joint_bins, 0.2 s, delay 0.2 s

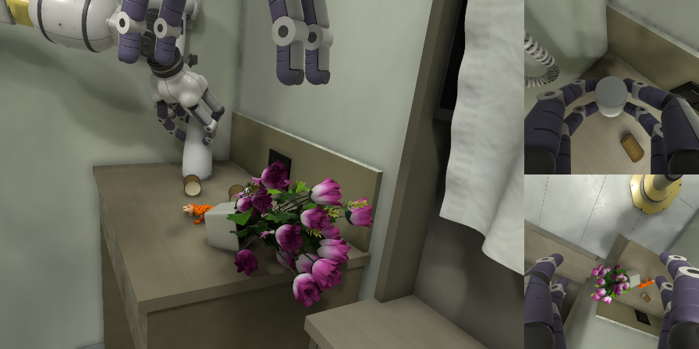R joints 146 49 -112 93 -54 109 125, 588 -437 379, 0 0 -100, -14 99 0, 202, tips 29 -117 235, 29 116 235, -29 116 235, -29 -116 235. L joints 115 8 -113 66 -101 72 -10, 1022 116 152, 61 21 -76, 33 -94 0, 43, tips 30 34 233, 29 -35 233, -29 -42 234, -29 39 234. Torso joints 404. Camera 273 -794 384, 73 62 -29, 67 -74 9

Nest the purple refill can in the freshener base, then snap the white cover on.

128 128 128 128 128 128 128 255 128 128 128 128 128 128 128 128 128 128 128 128 128 128 128 128 128 128 128 67 128 132 128 128 125 128 128 125 128 128 132 128 128
